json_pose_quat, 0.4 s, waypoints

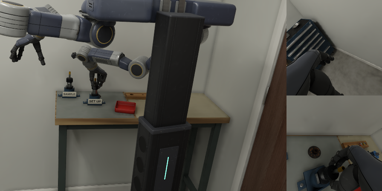R 557 34 101, 0 -1 -100, 50 -87 0, 23, tips 5 25 123, 25 64 125, 6 63 125, -10 42 57, -22 41 51. L 360 399 314, 11 -9 -99, -65 -76 0, 96, tips 15 12 123, 21 -106 124, 4 -106 125, -13 -107 122, -28 -104 102. Base. Camera -957 567 704, 81 -45 -37, -44 -89 11
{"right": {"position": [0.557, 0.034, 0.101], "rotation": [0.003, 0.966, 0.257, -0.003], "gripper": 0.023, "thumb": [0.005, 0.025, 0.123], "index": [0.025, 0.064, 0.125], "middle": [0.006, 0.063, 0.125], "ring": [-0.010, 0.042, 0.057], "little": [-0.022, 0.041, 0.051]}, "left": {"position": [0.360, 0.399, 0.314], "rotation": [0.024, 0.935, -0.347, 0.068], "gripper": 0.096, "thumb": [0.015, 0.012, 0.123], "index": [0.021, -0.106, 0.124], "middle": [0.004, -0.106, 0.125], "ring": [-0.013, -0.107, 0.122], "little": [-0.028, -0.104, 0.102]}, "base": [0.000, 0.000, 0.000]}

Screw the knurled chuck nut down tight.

{"right": {"position": [0.559, 0.037, 0.101], "rotation": [0.003, 0.977, 0.212, -0.001], "gripper": 0.007, "thumb": [0.026, 0.056, 0.112], "index": [0.021, 0.047, 0.119], "middle": [0.005, 0.046, 0.118], "ring": [-0.011, 0.043, 0.055], "little": [-0.021, 0.041, 0.052]}, "left": {"position": [0.360, 0.400, 0.314]}, "base": [0.000, 0.000, 0.001]}
